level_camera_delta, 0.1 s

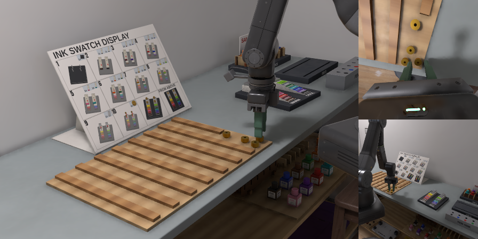R 196 524 1206, 0 100 0, 36 0 93, 32. Base. Camera 566, -2 37 93, 100 4 0

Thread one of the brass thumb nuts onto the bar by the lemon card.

R500504500 B500500500
